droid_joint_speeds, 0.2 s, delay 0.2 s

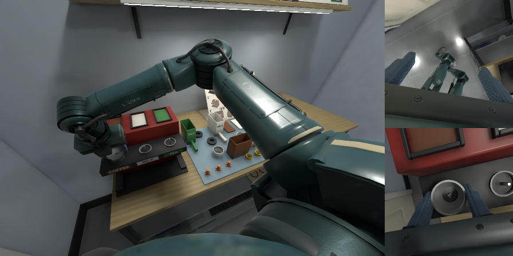R joints 109 9 -109 93 -95 76 96, 500 2 192, 37 -8 -92, -20 -98 1, 53. L joints 148 78 -117 109 -69 114 -108, 339 400 350, 0 -1 -100, 64 -76 1, 110. Torso joints 389. Base. Head -34 38. Camera 101 -48 530, 65 -44 -62, -56 -83 0

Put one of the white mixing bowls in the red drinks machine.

[0.00, 0.00, 0.00, 0.01, 0.00, 0.00, 0.00, 0.42, 0.00, 0.00, 0.00, 0.00, 0.00, 0.00, 0.00, 0.00, 0.000, 0.000, 0.000, 0.00, 0.00, 0.00]
